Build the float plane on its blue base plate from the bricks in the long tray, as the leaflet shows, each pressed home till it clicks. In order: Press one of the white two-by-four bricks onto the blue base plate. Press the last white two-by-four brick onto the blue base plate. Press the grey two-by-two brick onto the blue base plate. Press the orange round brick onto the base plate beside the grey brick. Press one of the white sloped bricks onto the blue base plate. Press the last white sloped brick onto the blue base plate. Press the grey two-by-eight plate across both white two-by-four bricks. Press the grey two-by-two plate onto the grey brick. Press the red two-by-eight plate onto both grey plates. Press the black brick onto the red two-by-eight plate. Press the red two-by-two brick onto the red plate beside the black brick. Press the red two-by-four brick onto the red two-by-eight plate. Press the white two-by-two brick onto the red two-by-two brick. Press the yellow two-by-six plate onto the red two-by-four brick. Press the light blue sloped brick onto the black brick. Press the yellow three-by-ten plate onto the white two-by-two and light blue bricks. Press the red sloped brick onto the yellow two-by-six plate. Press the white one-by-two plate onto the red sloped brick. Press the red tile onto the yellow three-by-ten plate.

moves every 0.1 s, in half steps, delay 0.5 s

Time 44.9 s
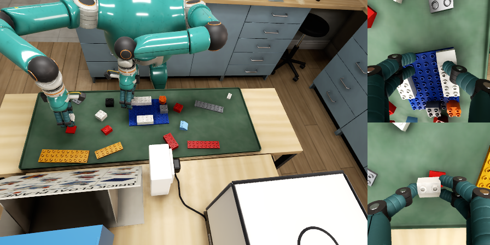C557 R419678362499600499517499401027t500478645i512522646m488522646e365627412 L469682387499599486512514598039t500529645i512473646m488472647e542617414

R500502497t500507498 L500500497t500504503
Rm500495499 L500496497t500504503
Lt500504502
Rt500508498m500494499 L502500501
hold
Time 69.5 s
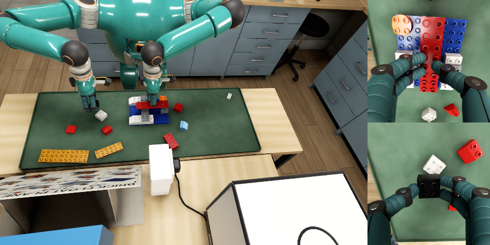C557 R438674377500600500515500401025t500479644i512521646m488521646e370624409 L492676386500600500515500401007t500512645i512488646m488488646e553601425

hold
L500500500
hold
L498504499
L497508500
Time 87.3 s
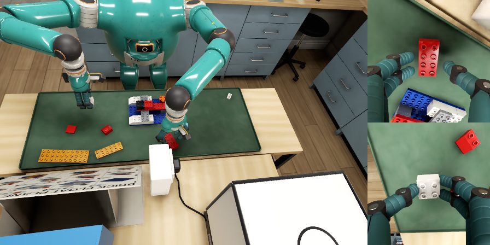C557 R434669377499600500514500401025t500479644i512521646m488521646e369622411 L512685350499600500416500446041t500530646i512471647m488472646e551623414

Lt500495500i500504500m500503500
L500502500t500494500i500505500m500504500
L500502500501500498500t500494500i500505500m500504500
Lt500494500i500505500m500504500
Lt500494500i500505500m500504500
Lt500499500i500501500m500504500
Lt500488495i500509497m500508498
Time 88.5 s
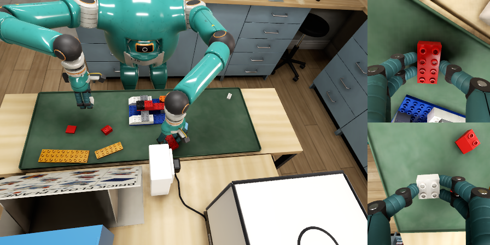C557 R434669377499600500514500401025t500478644i512520646m488521646e369622411 L512688350500600500416500446028t500522646i512477647m488477647e551624414

L491458524500580500500
L486452543500586500500
L481452565502592501500e535464523
L476456581502598501500e540464527
L473458588500602500500e538472526
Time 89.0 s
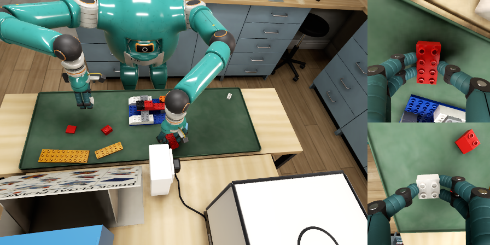C557 R434669377499600500514500401025t500478644i512520646m488521646e369622411 L512685351500600500406500467025t500520645i512478646m488477646e552623414

L473462588500602500500e534476525
L475474582503596500500
L477488574503590500500
L482500560502584501500
L486504546502574501500
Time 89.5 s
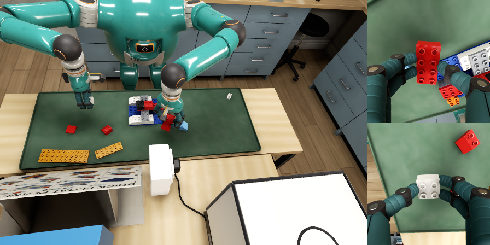C557 R434669377499600500514501401025t500478644i512520646m488521646e369622411 L506673369500600499414501551025t500520645i512478646m488477646e561615420

L493504525503544500500
hold
L500500500502502501500
hold
R500500500 L500500500
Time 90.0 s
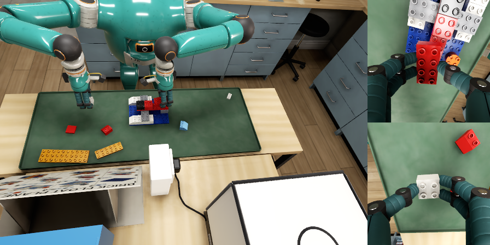C557 R434669377499600500514500401025t500478644i512520646m488521646e369622411 L501670387500600499478501598025t500520645i512478646m488477646e567614423

L500504500
L497518500497500500500
L496530499494500501500
L497532497494500501500e501506498
L498528499
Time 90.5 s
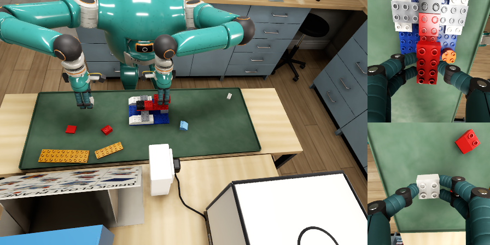C557 R434669377499600500514500401025t500478644i512520646m488521646e369622411 L501670388500600500485500599025t500520645i512478646m488477646e567614423

L498516499
Rm500474488
L499500502
hold
hold
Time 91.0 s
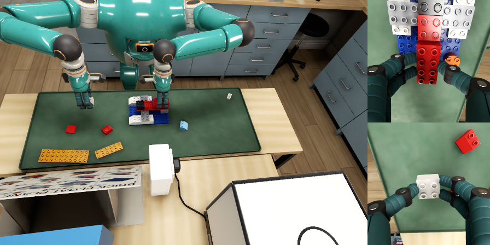C557 R434669377499600500514500401025t500478644i512520646m488521646e369622411 L500676388499600497485503599025t500520645i512478646m488477646e567616423

L497504500501500498500
L496508502500500497500
L497506497
L498504496
L496504499
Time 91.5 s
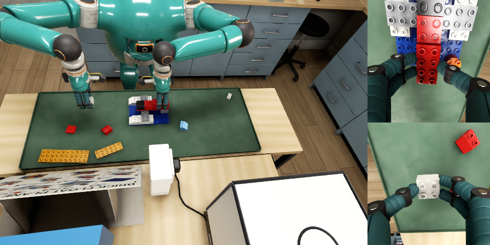C557 R434669377499600500514500401025t500478644i512520646m488520646e369622411 L500677388499600497485503599025t500520645i512478646m488477646e567617423

L497504503
hold
L500504500t500470485m500527489
L500512500
L500520500
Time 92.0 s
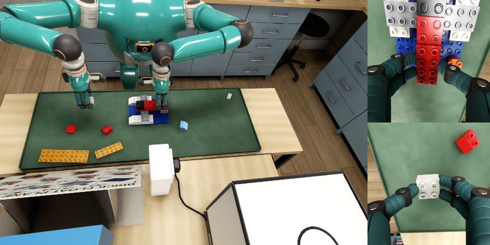C557 R434669377499600500514500401025t500478644i512520646m488520646e369622411 L499678388501600497485503599025t500520645i512478646m488477646e566617422

L500530500
L500540500t500469483m500525490
L500536500
hold
L500518500
L500504500
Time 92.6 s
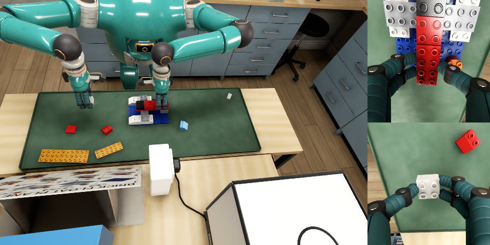C557 R434669377499600500514500401025t500478644i512520646m488520646e369622411 L499679388500600496485504599025t500520645i512478646m488478646e567617422

L500502500
hold
hold
hold
L500502500t500476489i500520493m500519494
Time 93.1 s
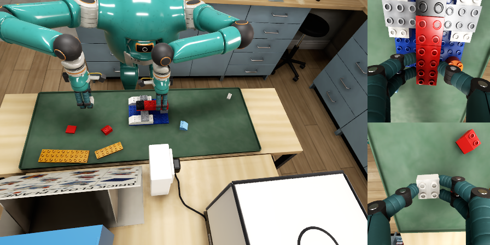C557 R434669377499600500514501401025t500478644i512520646m488520646e369622411 L499679388501600496485504599025t500519644i512478646m488477645e567618422

Lt500491497i500507498m500507498
L500500500t500501500i500499500m500499500
R503500500 L500494500t500502500i500498500m500498500
R516500503 L502474501t500503500i500497500m500497500
R536500506 L508456499500502500500t500503500i500497500m500497500e501474511
R561498510498500499500 L540458489502506501500t500504500
R581498511 L577470477502510501500t500504500i500498500
R600498513 L606488470503512500500t500504500
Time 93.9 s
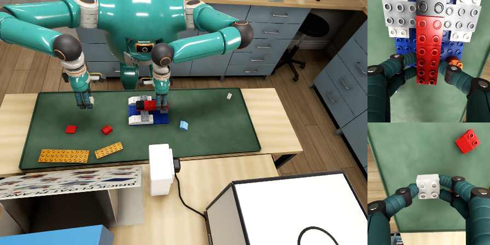C557 R434669377499600500514500401025t500478644i512520646m488520646e369622410 L499679388501600497485503599029t500522645i512476646m488476646e567618422

R611498515e589492459 L616498467503514500500t500503501m500499501
R614500517e598490464 L617504466503516500500
R613500516e599488472 L616506467501516498500
R604500514498500499500 L609508470501514498500
R592500513 L599506472500514500500
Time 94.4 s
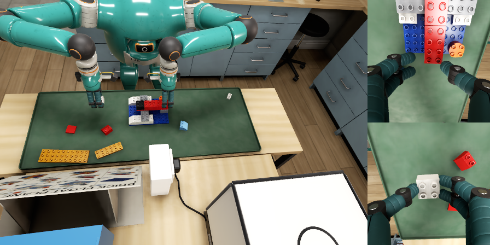C557 R448669379500600500514500401025t500478644i512520646m488520646e382621403 L510670385500600497491503600037t500527645i512473646m488473646e575616428

R574502510 L580506477500514500500e522506520
R554506510 L558504482501512498500
R529504505 L530502491
hold
hold
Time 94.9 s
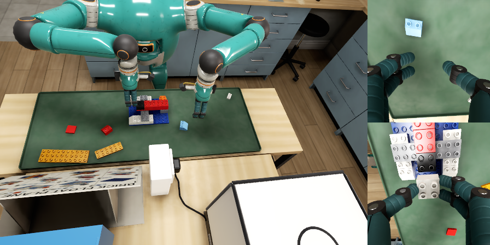C557 R478669383500600499514499401025t500478644i512520646m488520646e407619396 L541671376500600500504500600040t500529645i512472646m488472647e587621436

hold
hold
R500510503497498500500
R502518504496498502500
R500514503
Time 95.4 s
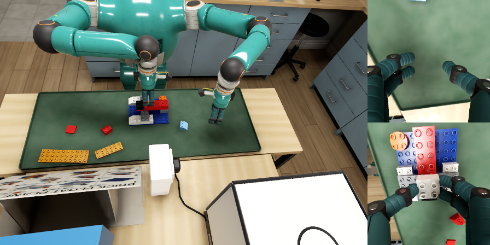C557 R488669385500600499514499401025t500478644i512520646m488520646e414619395 L552672373500600500511500599040t500529645i512472646m488472647e589621437

R500506500
hold
hold
R503504500
R504508501
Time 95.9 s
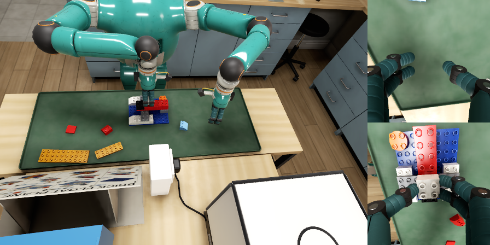C557 R488671385499600497515497401025t500478644i512520646m488520646e414620395 L551672373500600500511500599040t500529645i512472646m488472647e589621437

R502506501
R496504502
R494504501 L500500500
R494504498
R498504496
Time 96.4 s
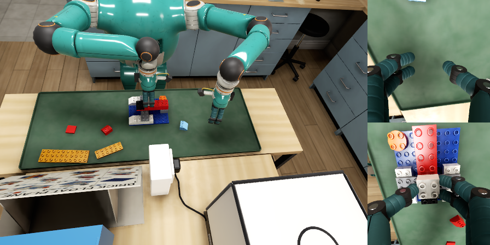C557 R488672385499600497515497401025t500478644i512520646m488520646e415621395 L551672373500600500511500599040t500529645i512472646m488472647e589621437

R501504496
R503504497
R503506500
R501510498
R498516499
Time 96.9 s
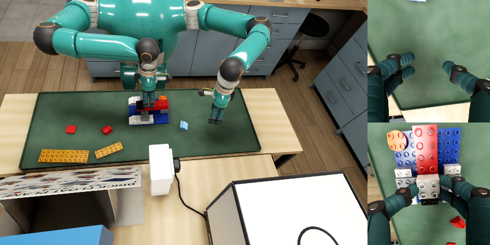C557 R488673385500600497515497401025t500478645i512520646m488520646e414621395 L552672373500600500511500599040t500529645i512472646m488472647e589621437

R498524499
R498528499
R498528499t500531485m500477491
hold
R498516499
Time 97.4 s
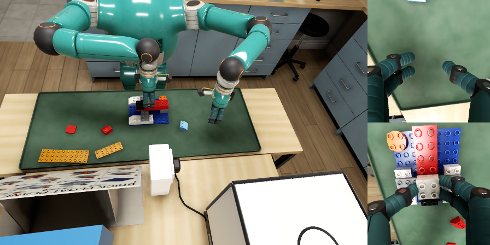C557 R488673385500600497515497401025t500478645i512520646m488520645e414621395 L551672373500600500511500599040t500529645i512472646m488472647e589621437

R498506499
R498504499
hold
hold
R500504500t500517494i500487496m500488496
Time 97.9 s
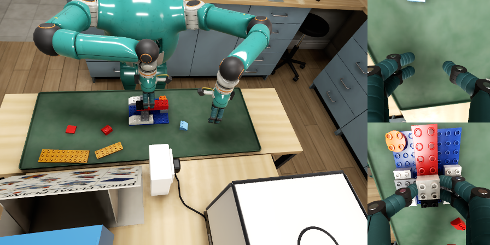C557 R488674385500600497515497401025t500478644i512520646m488520645e414622394 L551672373500600500511500599040t500529645i512472646m488472647e589621437

R500502497t500499500i500499500m500499500
Rt500498500i500501500m500501500
R498496499t500498500i500502500m500502500
R500476500502506501500t500498500i500504500m500504500
R498456496500518500500t500498500
R488458480500540500500i500503500e494468511
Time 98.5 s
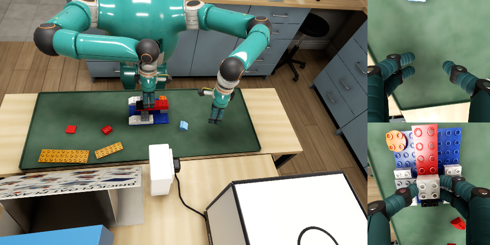C557 R488674385500600497515497401027t500477645i512521646m488521646e414622394 L551672373500600500511500599040t500529645i512472646m488472647e589621437

R473470460500564500500t500498500i500503500m500502500e482476509
R461484443502580501500m500502500e478490505
R453498434502586501500t500498501i500502500m500502501e478498502
R453508431500590500500e476502501
R454514432500594500500e479504501
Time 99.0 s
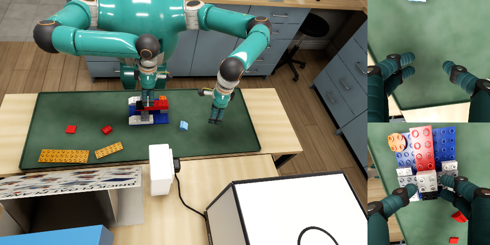C557 R487667383499600498500498400034t500473645i512525646m488525646e414617396 L552672373500600500511500599040t500529645i512472646m488472647e589621437

R454520432500600500500
R453526434499602502500
R453528434499604502500
R455528435498604499500
R456526437498600499500
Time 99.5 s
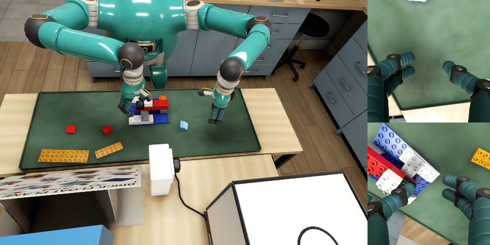C557 R475666367498600500427499431039t500471646i512528646m488528647e408616397 L551672373500600500511500599040t500529645i512472646m488472647e589621437

R458526441497596500500
R466524447499590502500e508504499
R469520455499584502500e508504499
R475512464497580500500
R480512471497572500500
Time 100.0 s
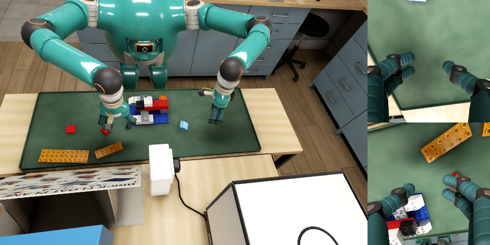C557 R463673349500600501402499520039t500471646i512528646m488528647e406620396 L551672373500600500511500599040t500529645i512472646m488472647e589621437

R490506484500546500500
hold
R500500500
hold
R502504501t500505500i500496500m500496500
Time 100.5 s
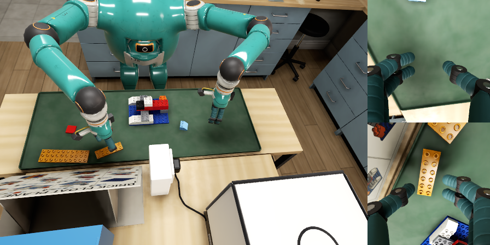C557 R455678337500600500443500582039t500471646i512528646m488528647e407622395 L551672373500600500511500599040t500529645i512472646m488472647e589621437

R507520508498502499500t500506500i500495500m500495500
R510538513498504499500t500506500m500495500
R507544511500504500500t500501500i500499500m500499500
R502538504t500509497i500494498m500493498
R500522500t500501500i500497500m500498500
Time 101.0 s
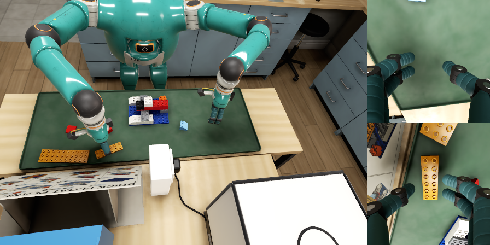C557 R455678337500600500449500586038t500472646i512527646m488527647e408623395 L551672373500600500511500599040t500529645i512472646m488472647e589621437

Rt500507498i500495499m500495499
Rt500497501i500500501m500501501
hold
Rt500501501i500498501m500497501
Ri500491500m500495500
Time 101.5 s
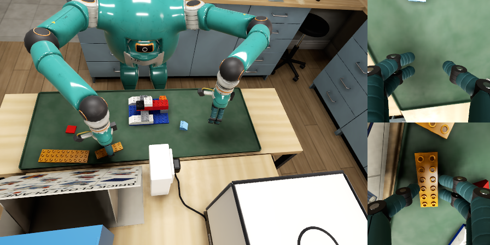C557 R456687339500600500452500588022t500481644i512520646m488520646e406626394 L551672373500600500511500599040t500529645i512472646m488472647e589621437

Rt500504500i500495500m500495500
Rt500505500i500495500m500494500
Ri500496500m500495500
R500502500t500505500m500499500
R500504500t500505498i500496498m500495498
Ri500496498
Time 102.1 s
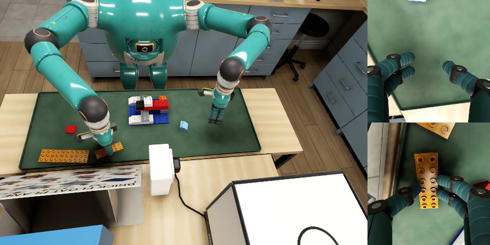C557 R456687339500600500452500587017t500482645i512515647m488516647e406626394 L551672373500600500511500599040t500529645i512472646m488472647e589621437

Rt500505498i500494498m500494498
Ri500495499
hold
R498502499m500495499 L501500498
R498486499t500506497i500495498m500494498 L510500500
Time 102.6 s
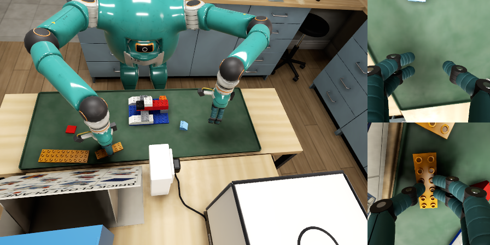C557 R456687339500600500452500587008t500487645i512512646m488512646e406626394 L551672373500600500511500599040t500529645i512472646m488472647e589621437

R502466501500498500500t500507497i500494498 L519500502
R517446517498484499500t500508497m500493498 L523500503
R535438536500468500500t500509496i500493497m500493497 L520500503
R555444557500458500500t500510496m500492497 L513500503
R570454572500452500500t500511496i500492497
R577458580502450501500t500512495i500491496m500491496
R579458581502448501500t500513495m500490496e534468509
